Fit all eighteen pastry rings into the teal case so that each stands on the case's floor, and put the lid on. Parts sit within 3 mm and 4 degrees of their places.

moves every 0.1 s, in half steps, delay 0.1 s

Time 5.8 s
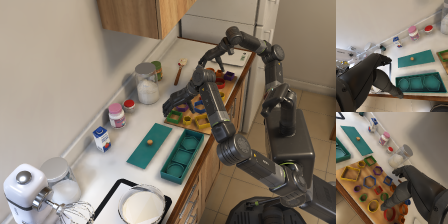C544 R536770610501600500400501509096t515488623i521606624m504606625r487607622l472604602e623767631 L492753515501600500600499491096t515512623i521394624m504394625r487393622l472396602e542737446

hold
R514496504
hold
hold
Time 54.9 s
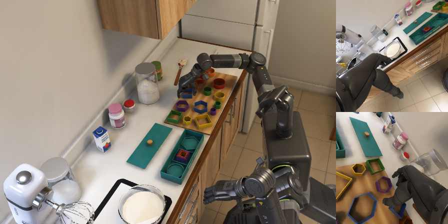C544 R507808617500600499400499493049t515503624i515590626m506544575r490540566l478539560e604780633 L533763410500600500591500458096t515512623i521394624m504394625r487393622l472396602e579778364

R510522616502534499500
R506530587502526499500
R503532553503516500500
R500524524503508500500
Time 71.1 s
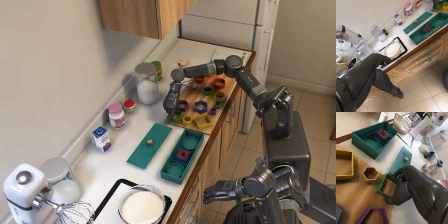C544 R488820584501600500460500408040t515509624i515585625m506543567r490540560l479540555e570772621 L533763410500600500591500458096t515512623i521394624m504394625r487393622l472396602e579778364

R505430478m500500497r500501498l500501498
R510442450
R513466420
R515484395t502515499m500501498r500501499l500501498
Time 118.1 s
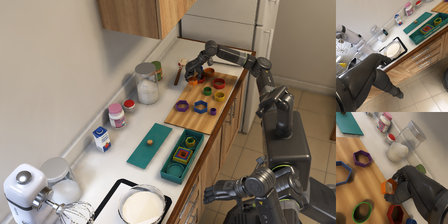C544 R516807636500600500400500490029t515515625i515575626m507544564r490541557l479540552e611787634 L533762410500600500591500458096t515512623i521394624m504394625r487393622l472396602e579778364

R490498369500482500500m500502499r499501499l500501499e486488502
R490498366500480500500
R490500369500480500500
R489498367497480500500
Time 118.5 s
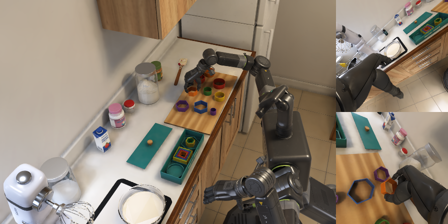C544 R514807609500600501403500477030t515515625i515575626m507545563r490542556l478541551e607782634 L533762410500600500591500458096t515512623i521394624m504394625r487393622l472396602e579778364

R489500370497480500500
R490500369498480501500e453452485
R490500369500480500500e443450480
R489498370500480500500
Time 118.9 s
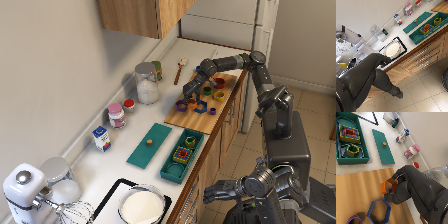C544 R511807579500600501408501462030t515515625i515575626m507546563r490542556l478542551e597772631 L533763410500600500591500458096t515512623i521394624m504394625r487393622l472396602e579778364

R489498370497480500500
R490498369497482500500
R490504372498482501500
R489512380498482501500e424458449
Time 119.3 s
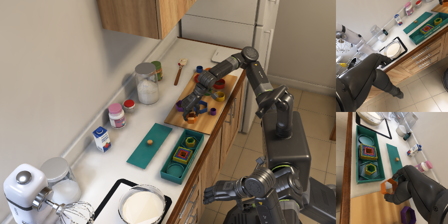C544 R510807555501600501413501451030t515515625i515575626m507546563r490542556l478542551e583759622 L533763410500600500591500458096t515512623i521394624m504394625r487393622l472396602e579778364

R493520403498484501500
R495526436498490501500
R497524469498496501500
R499518490
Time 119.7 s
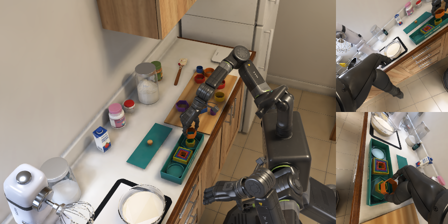C544 R508812537500600501418501443030t515515625i515575626m507546563r490542556l478542551e573755615 L533763410500600500591500458096t515512623i521394624m504394625r487393622l472396602e579778364

R500508500
R501502502
hold
hold
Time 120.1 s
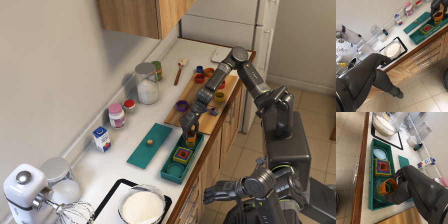C544 R508814536500600500418500443030t515515625i515575626m507546563r490542556l478542551e572755614 L533763410500600500591500458096t515512623i521394624m504394625r487393622l472396602e579778364

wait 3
R501498504
R502498506
hold
hold
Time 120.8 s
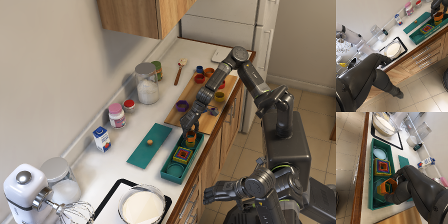C544 R508813537500600500418500443030t515515625i515575626m507546563r490542556l478542551e573755615 L533763410500600500591500458096t515512623i521394624m504394625r487393622l472396602e579778364

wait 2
R500502500
R499506498500502500500
R499510498
R500510500
R501510502
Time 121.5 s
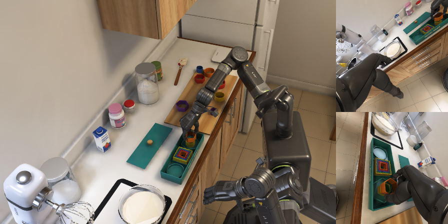C544 R508815536500600500417500444030t515515625i515575626m507546563r490542556l478542551e572755614 L533763410500600500591500458096t515512623i521394624m504394625r487393622l472396602e579778364

R501510502
R501512502
R501512502
R501510502t500515498r500501499
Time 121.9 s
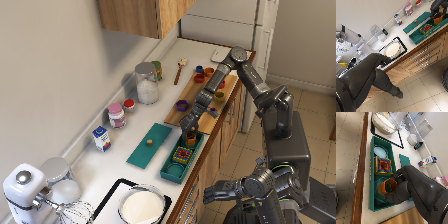C544 R508818536500600501417500444030t515515625i515575626m507546563r490542556l478542551e571756614 L533763410500600500591500458096t515512623i521394624m504394625r487393622l472396602e579778364

R501510502
R501510502
R501510502
R501510502
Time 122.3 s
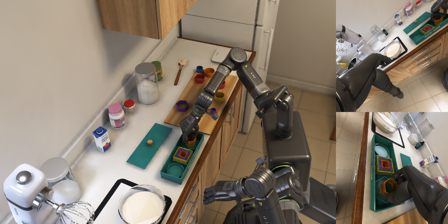C544 R508820536500600500417500444030t515515625i515575626m507546563r490543556l478542551e571756614 L533763410500600500591500458096t515512623i521394624m504394625r487393622l472396602e579778364

R501512502
R501512502
R501510502
R501510502
